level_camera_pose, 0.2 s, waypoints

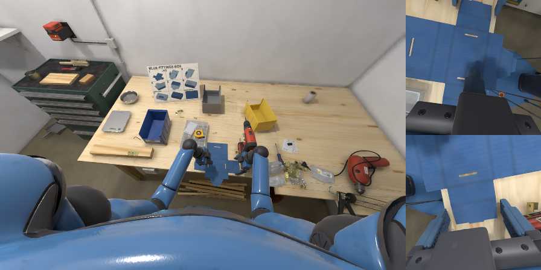R 223 850 324, -36 93 4, 9 0 100, 94. L 45 795 324, 50 87 -5, -8 0 -100, 0. Base. Camera 1684, 0 83 55, 100 0 0
R556712331464593504509500600094 L511699331550587495492500400000 B500500500

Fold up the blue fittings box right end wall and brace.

R556713331457590504508499600094 L519703331552585495492500400000
